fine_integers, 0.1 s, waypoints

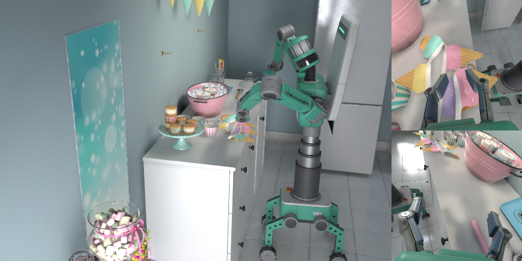R 332 -491 132, 49 66 -57, 83 -56 7, 116. L 424 81 64, 4 -77 -64, -100 -5 0, 38. Base. Camera 287 2689 1016, 15 -92 -36, -99 -16 0
33209,-49070,13201,-21749,-12036,-11943,11600,42361,8063,6434,17502,-16651,8182,3797,0,0,0

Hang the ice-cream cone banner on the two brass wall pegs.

33252,-49040,13177,-21754,-12047,-11947,11600,42568,7142,3141,17582,-16618,8180,3797,-3,0,1
